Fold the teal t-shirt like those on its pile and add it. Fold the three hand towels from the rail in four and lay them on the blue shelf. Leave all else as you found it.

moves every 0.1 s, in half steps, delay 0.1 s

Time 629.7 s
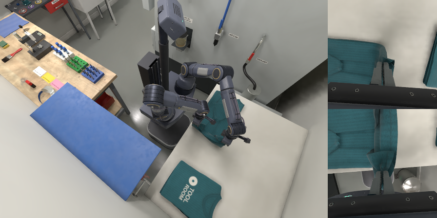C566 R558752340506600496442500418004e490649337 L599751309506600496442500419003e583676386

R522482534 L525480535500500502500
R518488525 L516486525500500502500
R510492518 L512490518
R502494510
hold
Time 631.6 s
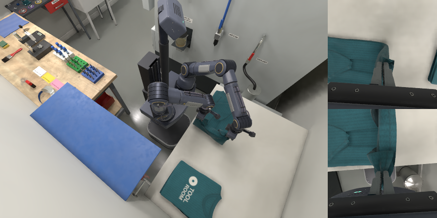C566 R563748347504600497442500418004e495648340 L604748316504600497442500419003e587672393

B500508500
B500510500
B500511500
B500511499
B500510499
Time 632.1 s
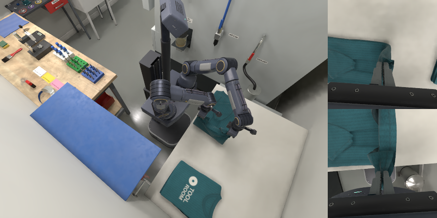C566 R566748350504600497442500418004e498648343 L607748319504600497442500419003e589672397

B501509500
B501508500
B500507500
B500505500
R497498503
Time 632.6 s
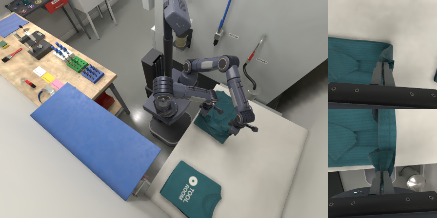C566 R569748354504600497442500419004e500648347 L610748323504600497442500419003e592672400

hold
hold
hold
hold
hold
hold
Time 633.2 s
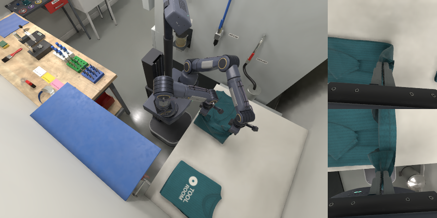C566 R569748354504600497442500419004e501648347 L610748323504600497442500419003e593672401

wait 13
R505500511 L505498511
R513500522 L514500524
R528500541 L528500541
R539502554 L540504556500500502500
R548508567500500502500 L551506568
R554514572 L554512574502500501500
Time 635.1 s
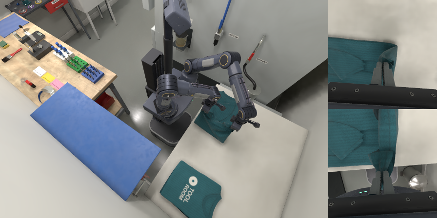C566 R574748361504600497442500418004e507648350 L615748330504600497442499419003e595669406

R555518576502500501500 L553518578
R554522574 L551522576
R551526568 L550524573
R549530569 L550528573502500501500
R546532563502500500500 L546532567
